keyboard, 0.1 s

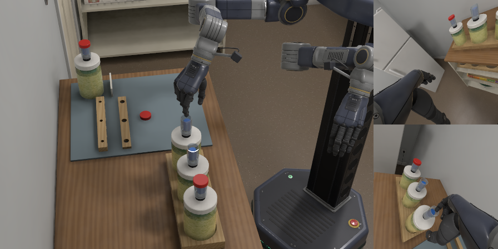R 17 1042 1219, 0 100 0, -61 0 -80, 34, tips 15 13 125, 15 80 125, 6 44 74, -10 40 67, -22 39 60. L 434 1074 1122, 0 100 0, 49 0 87, 96, tips 15 12 123, 21 -106 124, 4 -106 125, -13 -107 122, -28 -104 102. Base. Camera 2158, 0 67 74, 100 0 0

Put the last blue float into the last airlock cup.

R> f5 x1
